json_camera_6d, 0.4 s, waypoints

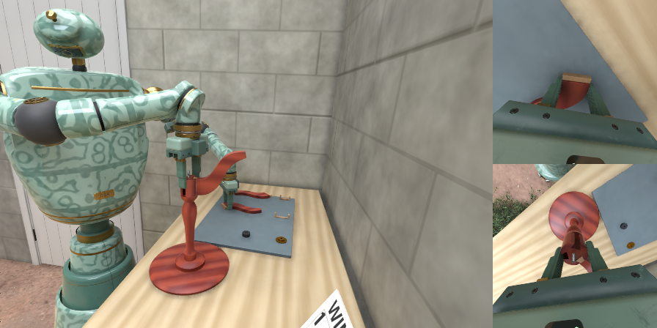R -152 44 678, -3 96 28, 48 -23 85, 42. L -82 179 1113, -4 96 27, -38 -26 89, 46. Base. Camera 505, 4 -96 -27
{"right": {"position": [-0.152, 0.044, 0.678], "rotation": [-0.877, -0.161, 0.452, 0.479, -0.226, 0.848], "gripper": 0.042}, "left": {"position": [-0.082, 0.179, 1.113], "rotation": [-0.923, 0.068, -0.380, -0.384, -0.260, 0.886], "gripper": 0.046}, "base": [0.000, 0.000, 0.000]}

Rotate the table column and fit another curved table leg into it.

{"right": {"position": [-0.155, 0.041, 0.657], "rotation": [-0.658, -0.235, 0.715, 0.752, -0.153, 0.642], "gripper": 0.033}, "left": {"position": [-0.081, 0.164, 1.109], "rotation": [-0.923, 0.068, -0.379, -0.384, -0.258, 0.887], "gripper": 0.036}, "base": [0.000, 0.000, 0.000]}
